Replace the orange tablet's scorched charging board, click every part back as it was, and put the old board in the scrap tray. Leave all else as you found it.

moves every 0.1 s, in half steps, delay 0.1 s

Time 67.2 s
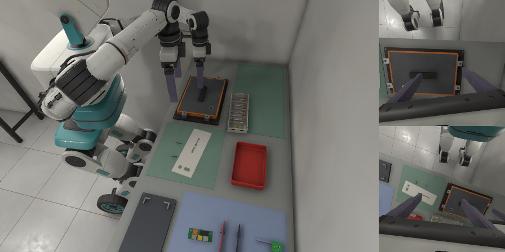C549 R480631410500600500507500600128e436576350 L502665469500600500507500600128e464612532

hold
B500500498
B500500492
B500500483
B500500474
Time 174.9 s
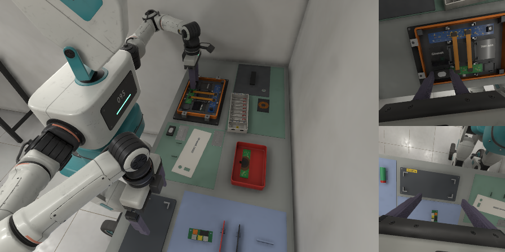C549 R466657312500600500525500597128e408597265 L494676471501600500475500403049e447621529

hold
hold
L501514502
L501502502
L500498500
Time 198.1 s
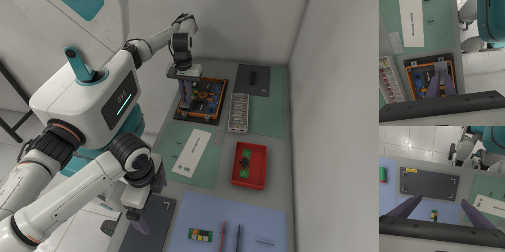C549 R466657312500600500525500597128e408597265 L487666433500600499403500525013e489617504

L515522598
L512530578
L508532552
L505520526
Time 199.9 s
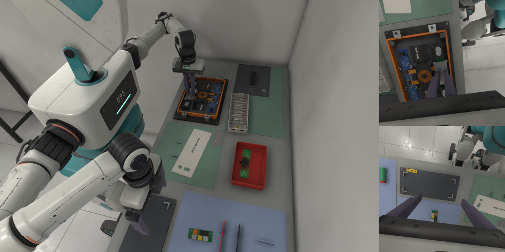C549 R466657312500600500525500597128e408597265 L490676454501600500403501525013e463622523

L501502502
L501498502
hold
hold
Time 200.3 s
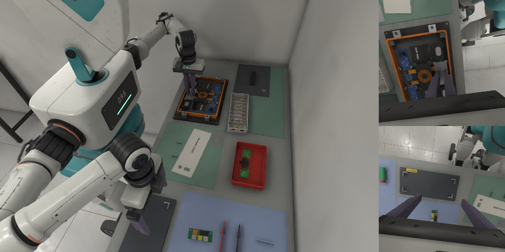C549 R466657312500600500525500597128e408597265 L490676454500600500403500525013e464623523

hold
hold
L501500502500500500510
L501500502500500500506
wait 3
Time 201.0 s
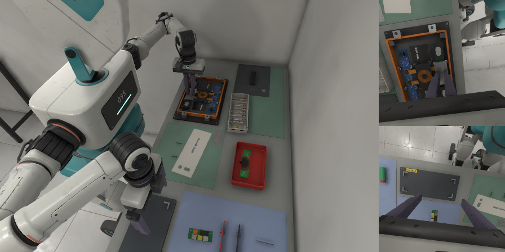C549 R466657312500600500525500597128e408597265 L490676454500600500403500525013e464622523

hold
L500498500
L500486500
L501472496500500500504
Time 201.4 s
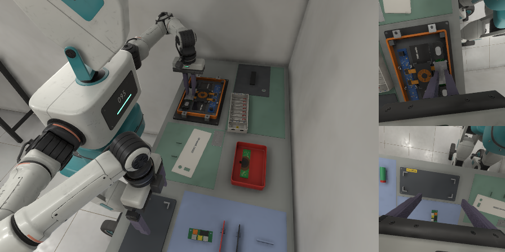C549 R466657312500600500525500597128e408597265 L490675454500600500403500525019e463622523

L507462479
L518462460e559486465
L529474434e582482446
L538488412
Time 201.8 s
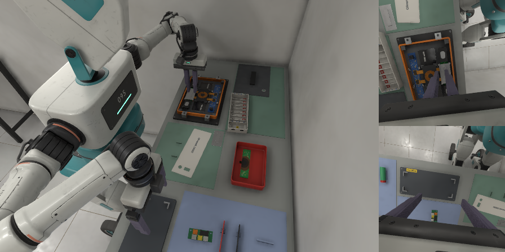C549 R466657312500600500525500597128e408597265 L493667448500600500403500525021e471621519

L541496403
L541498401
L541498401
L541500401
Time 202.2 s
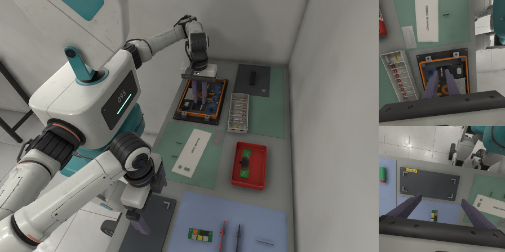C549 R466657312500600500525500597128e408597265 L501666426500600501403499525023e491618501

L541502403e547486410
L541506403e536470413
L541518403498498499500e529480413
L542530405e525502418
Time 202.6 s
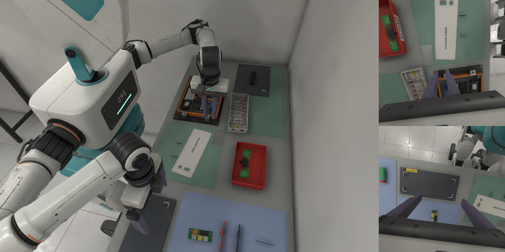C549 R466657312500600500525500597128e408597265 L510667405499600501403499525023e502615480

L533540426e518512431
L523542450
L513526473
L506510492
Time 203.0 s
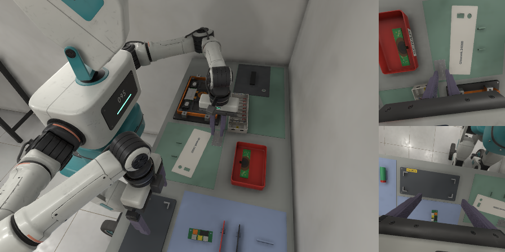C549 R466657312500600500525500597128e408597265 L516675390499600501403499524023e507616465

hold
hold
L500512500
L498524501500502500500
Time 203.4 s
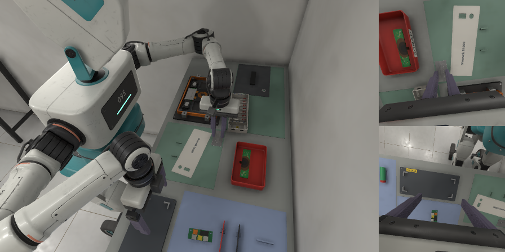C549 R466657312500600500525500597128e408597265 L517675390500600500403500524023e507617464

L498524501
L500516500
L500508500
hold
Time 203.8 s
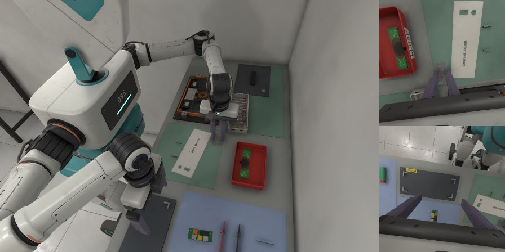C549 R466657312500600500525500597128e408597265 L516680390500600500403500525023e507619464

L500502500500500500477
hold
hold
hold
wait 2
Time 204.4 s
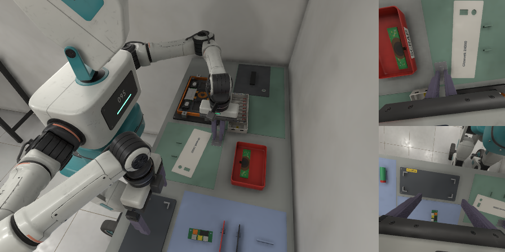C549 R466657312500600500525500597128e408597265 L516680390500600500403500525013e507619464

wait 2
L500496500
L500488500
L500476500
L501468504
L502460520
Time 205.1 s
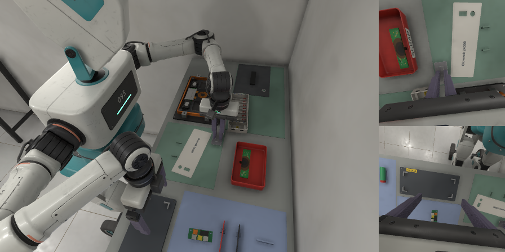C549 R466657312500600500525500597128e408597265 L516677390500600500403500525013e507618464

L500456544
L500460573
L501468593
L500482604
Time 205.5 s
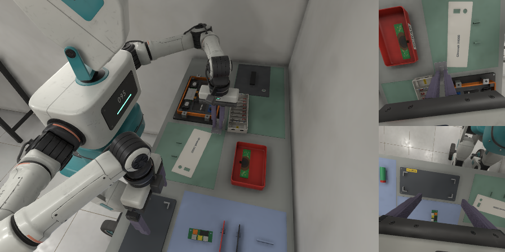C549 R466657312500600500525500597128e408597265 L517668399500600500403500525013e505614473

L501494606
L501500606
L500504604
L500512604
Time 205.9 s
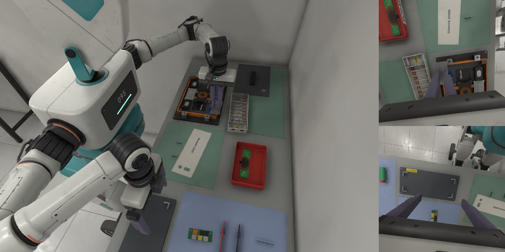C549 R466657312500600500525500597128e408597265 L517666423500600499403500525013e496616493

L502522601
L502530580
L501532554
L501520527
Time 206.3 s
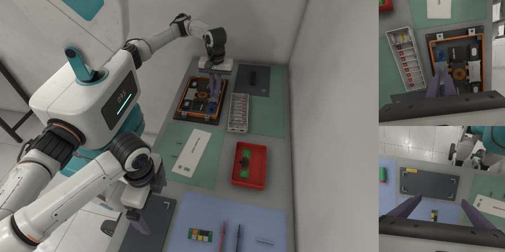C549 R466657312500600500525500597128e408597265 L517671445500600499403500525013e482620511

hold
L500500500
hold
L500502500
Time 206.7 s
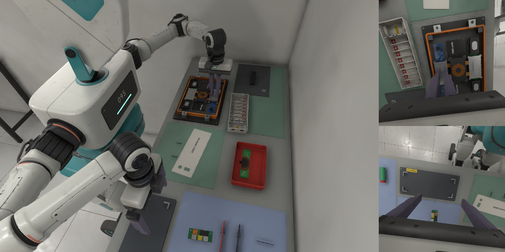C549 R466657312500600500525500597128e408597265 L517673447500600500403500525013e481621511

L500506500
L500512500e498496501
L500514500
L500512500
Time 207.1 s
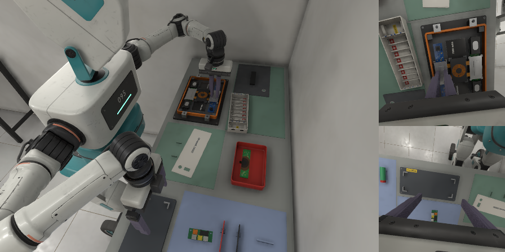C549 R466657312500600500525500597128e408597265 L517675447500600500403500525013e481621512

L500520500
L500530500
L501532502
L501530502
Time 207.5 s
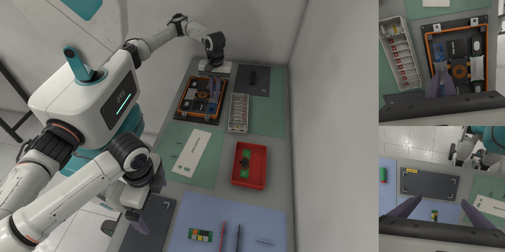C549 R466657312500600500525500597128e408597265 L517676447501600500403501525013e481621512

hold
hold
L501514502
L501502502
L501498502
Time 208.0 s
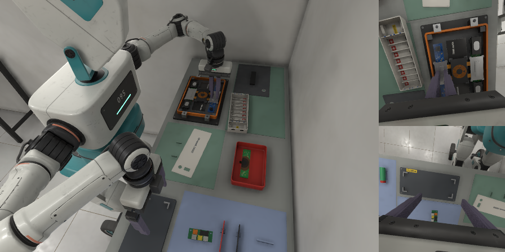C549 R466657312500600500525500597128e408597265 L517676447500600500403500525013e481621512

hold
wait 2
L501500502
L501500502500500500510
L501500502500500500506
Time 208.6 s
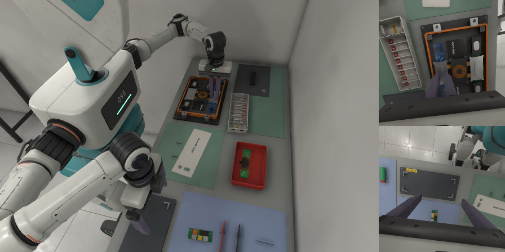C549 R466657312500600500525500597128e408597265 L517676447500600500403500525013e481621512

hold
hold
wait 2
L500498500
L500486500
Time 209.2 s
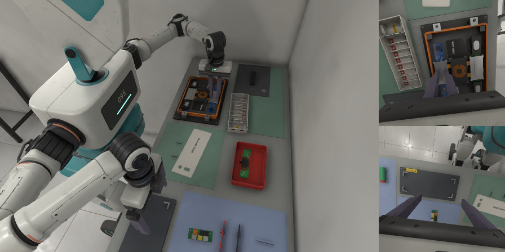C549 R466657312500600500525500597128e408597265 L517675447500600500403500525019e481621512

L502472501500500500521
L515462508
L531462520
L552476537
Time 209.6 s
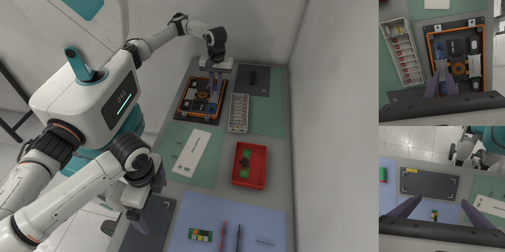C549 R466657312500600500525500597128e408597265 L519670448500600500403500525020e481619511

L568490549
L575496553
L575498553
L575498553
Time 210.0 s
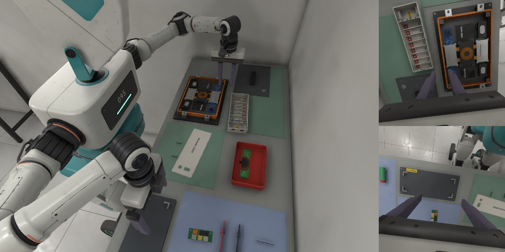C549 R466657312500600500525500597128e408597265 L532666458499600499403499525040e483619510

L577500553e516492483
L577502553e521490478
L577504553
L577510553
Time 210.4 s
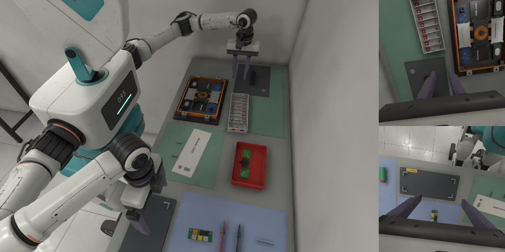C549 R466657312500600500525500597128e408597265 L549666469499600499403499525040e487618506

L575518552
L560532541
L541540528
L523526514
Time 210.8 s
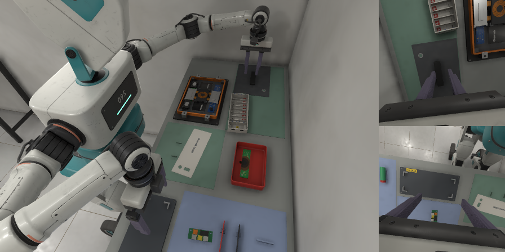C549 R466657312500600500525500597128e408597265 L564670480499600499403499525040e493618498

L507508504
hold
hold
L502518499
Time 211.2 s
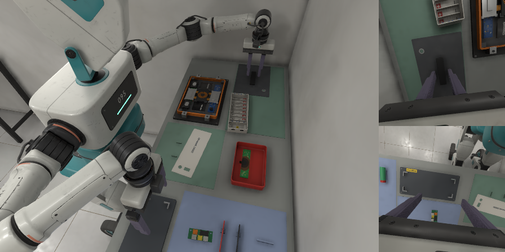C549 R466657312500600500525500597128e408597265 L567674482499600500403500525040e494619496

L502534499
L500532500
L500518500
L500508500
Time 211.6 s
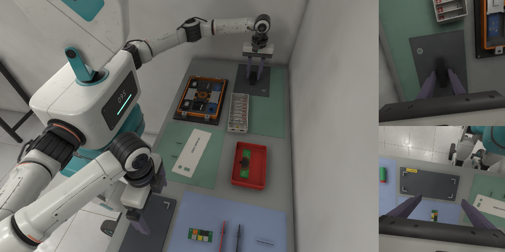C549 R466657312500600500525500597128e408597265 L567679482500600500403500525040e494621497

hold
L500502500500500500460
hold
hold
hold
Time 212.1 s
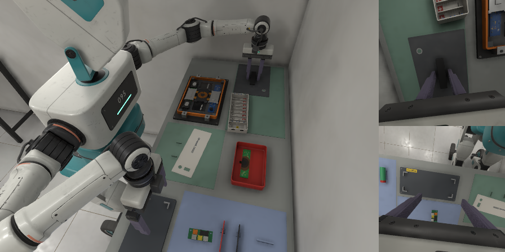C549 R466657312500600500525500597128e408597265 L567680482500600500403500525034e494621497

hold
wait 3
L500496500
L500490500
L500478500
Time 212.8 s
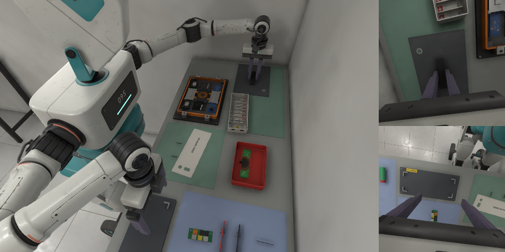C549 R466657312500600500525500597128e408597265 L567679482500600500403500525023e494621497

L497468497
L485458490
L467454485
L444458472
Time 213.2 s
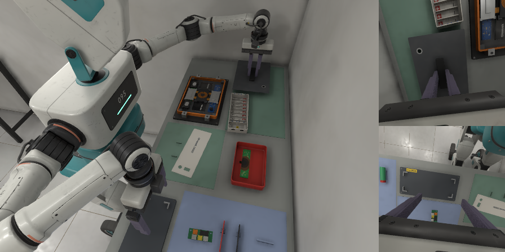C549 R466657312500600500525500597128e408597265 L565672480500600500403500525023e493619498

L425466463
L418480461
L416490459
L415496457
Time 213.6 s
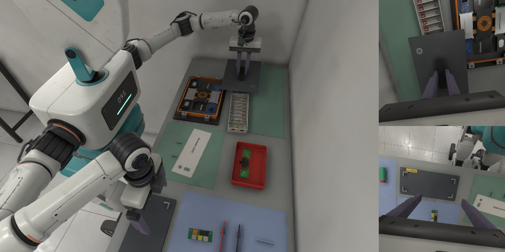C549 R466657312500600500525500597128e408597265 L549666473501600500403501525023e486618507

L415498457
L415500457
L418502459e474494520
L418504459e478494517
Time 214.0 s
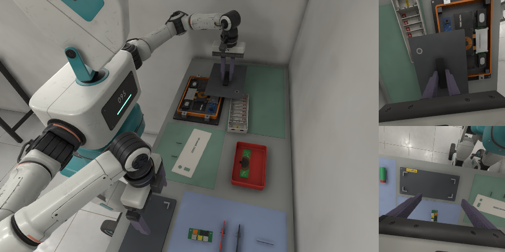C549 R466657312500600500525500597128e408597265 L530665464501600500403501525023e479619514

L417504457
L417508457
L420514458
L434524467
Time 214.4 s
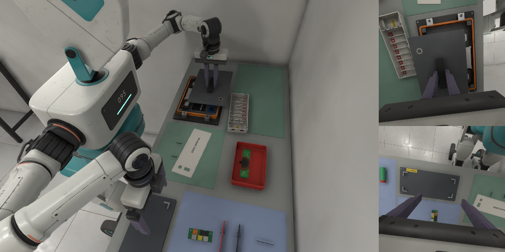C549 R466657312500600500525500597128e408597265 L512667455501600500403501525023e474619517

L456530477
L478520488
hold
hold
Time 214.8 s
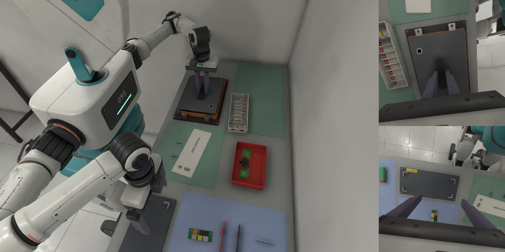C549 R466657312500600500525500597128e408597265 L503671451500600500403500525023e473620518

hold
hold
L500508500
L500514500
L501514502
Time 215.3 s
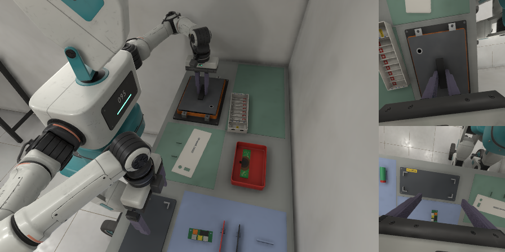C549 R466657312500600500525500597128e408597265 L503673451500600500403500525023e473620518

L501514502
L500522500
L500532500
L500534500
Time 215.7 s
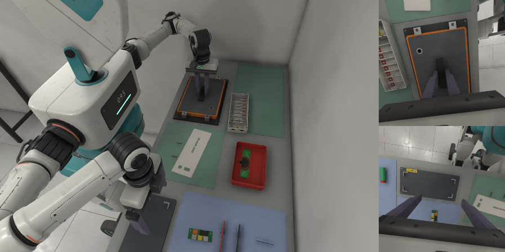C549 R466657312500600500525500597128e408597265 L504674451500600500403500525023e473621518

hold
hold
L500516500
L500502500
L500498500
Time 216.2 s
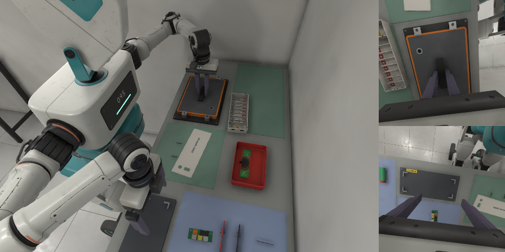C549 R466657312500600500525500597128e408597265 L504674451500600500403500525023e473621518

hold
hold
hold
hold
L500500500500500500510
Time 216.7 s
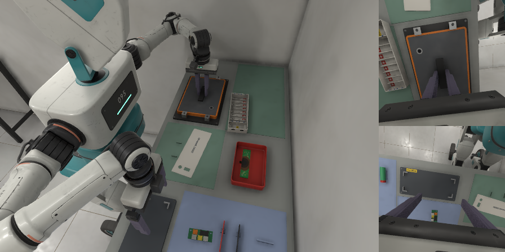C549 R466657312500600500525500597128e408597265 L504674451500600500403500525023e473621518

L500500500500500500506
hold
hold
L500498500
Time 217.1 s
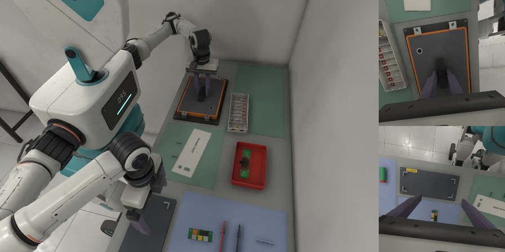C549 R466657312500600500525500597128e408597265 L504674451500600500403500525029e473621518

L500478500
L500458500500500500531
L494450502
L490448503
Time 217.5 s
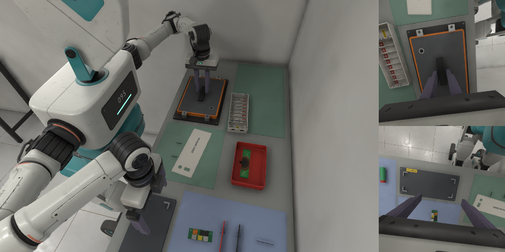C549 R466657312500600500525500597128e408597265 L503668451500600500403500525029e473620517

L485430504
L480414504
L482426503e509472489
L488448503
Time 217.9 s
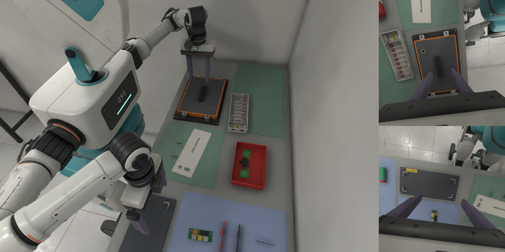C549 R466657312500600500525500597128e408597265 L500652451501600500403501525060e475616516

L495474504
L498494501
hold
hold
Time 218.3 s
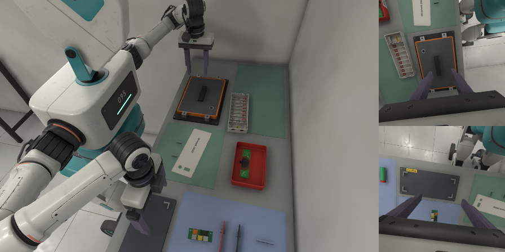C549 R466657312500600500525500597128e408597265 L499647452500600500403500525060e476613515

hold
hold
L500500500
hold
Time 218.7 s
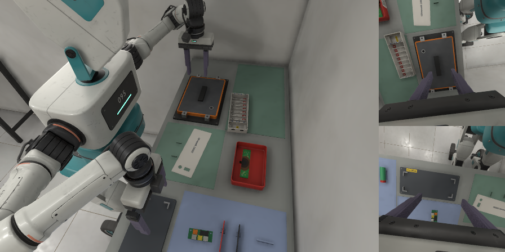C549 R466657312500600500525500597128e408597265 L499647452500600500403500525060e476613515

hold
hold
hold
hold
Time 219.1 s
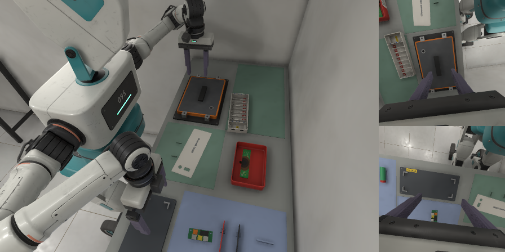C549 R466657312500600500525500597128e408597265 L499647452500600500403500525060e476613515

done
